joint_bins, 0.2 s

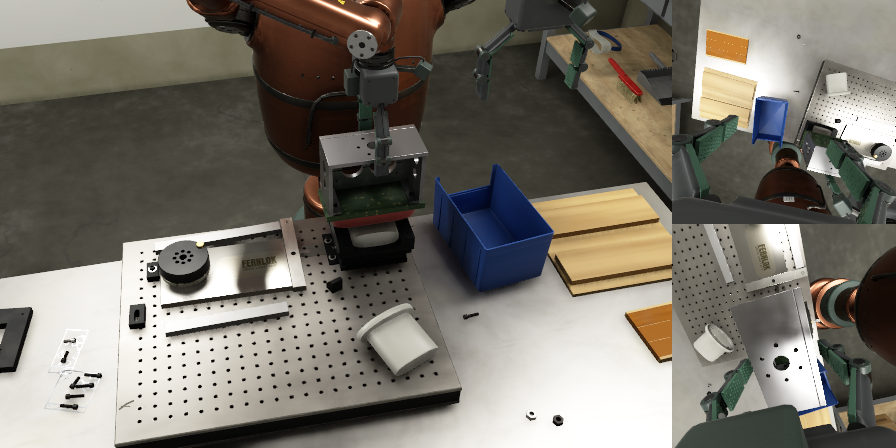R joints 128 50 -107 104 -53 71 -26, 434 -35 254, 0 0 -100, -100 0 0, 111. L joints 129 58 -106 69 -52 99 -148, 561 181 426, 0 0 -100, 0 -100 0, 138. Torso joints 470. Camera 1491 -318 1061, -73 15 -67, 21 98 -1

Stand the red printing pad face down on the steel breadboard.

128 128 128 128 128 128 128 139 128 128 128 128 128 128 128 255 128
